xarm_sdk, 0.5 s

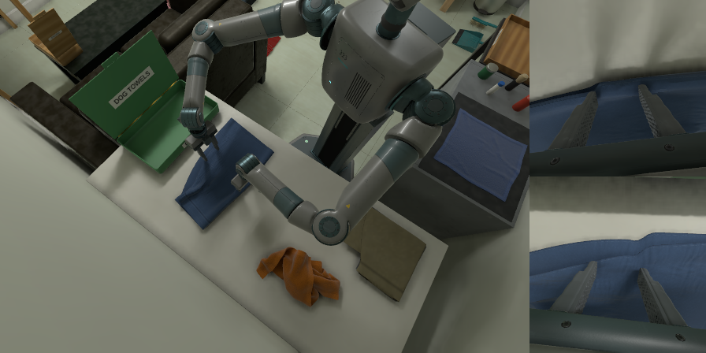R 592 -247 34, -3 14 -99, -98 -20 1, 63. L 551 -35 35, 3 -13 -99, 98 20 0, 64. Base. Camera 716 285 1112, -22 -25 -94, -80 60 3
right.set_servo_cartesian([592.4, -246.6, 34.0, 179.7, 8.0, -78.8])
right.set_gripper_position(421)
left.set_servo_cartesian([551.0, -35.2, 34.8, 179.9, 7.8, 101.4])
left.set_gripper_position(424)
base.move(0.0, 0.0, 0.0)

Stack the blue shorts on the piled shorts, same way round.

right.set_servo_cartesian([592.7, -246.7, 18.1, 179.8, 8.0, -78.8])
left.set_servo_cartesian([550.9, -35.6, 18.0, 179.9, 7.8, 101.4])
base.move(0.0, -0.1, 0.0)
